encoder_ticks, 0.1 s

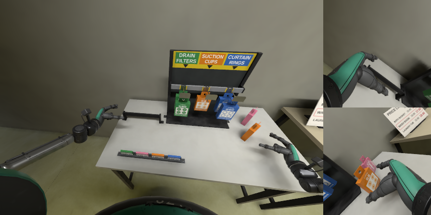R joints 16 70 -66 60 73 42 92, 457 -555 99, 78 55 -30, 59 -81 4, 96, tips 16 -13 123, 24 102 126, 6 106 125, -10 40 66, -21 39 59. L joints -7 65 -21 104 138 12 -1, 509 309 188, 60 -71 -38, -76 -65 1, 96, tips 15 12 123, 24 -105 125, 6 -107 125, -10 -40 66, -21 -39 59. Torso joints 408. Base. Head 6 43. Camera 86 8 652, 72 7 -69, 10 -100 0
2227,2848,1296,2736,2882,2522,3090,96,16,-13,123,24,102,126,6,106,125,-10,40,66,-21,39,59,1963,2784,1803,3231,3617,2184,2038,96,15,12,123,24,-105,125,6,-107,125,-10,-40,66,-21,-39,59,408,0,0,2048,2112,2537

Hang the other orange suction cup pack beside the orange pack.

2296,2817,1253,2652,2757,2471,3204,96,16,-13,123,24,105,125,6,107,125,-10,40,66,-21,39,60,1961,2785,1806,3232,3616,2184,2039,96,15,12,123,24,-105,125,6,-107,125,-10,-40,66,-21,-39,59,408,0,0,2048,2113,2537
